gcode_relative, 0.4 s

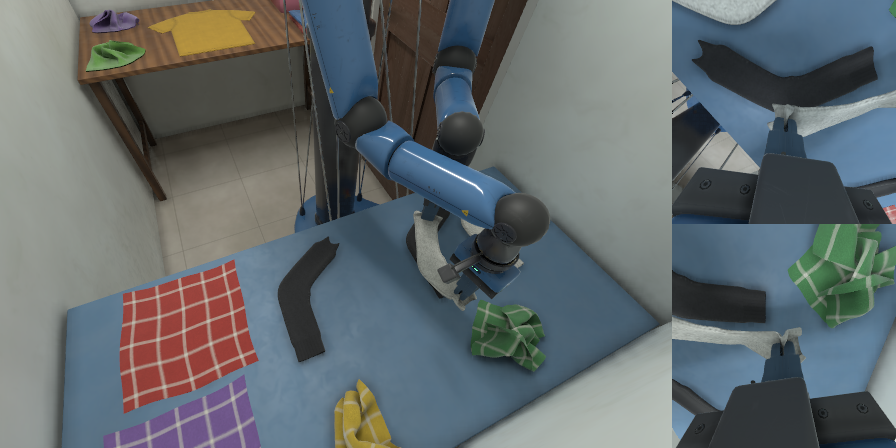R 547 -159 863, 0 0 -100, 100 3 0, 3. L 367 -81 861, 0 0 -100, 64 -77 0, 3. Base. Camera 637 -538 1444, -49 35 -79, 56 83 2

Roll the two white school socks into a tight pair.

T1 G91 G1 X0.0 Y0.0 Z0.0 A0.0 B0.0 C0.0 S0.0
T2 G91 G1 X0.0 Y0.0 Z0.0 A0.0 B0.0 C0.0 S0.0
M100 (base) 7.5 -1.5 1.9
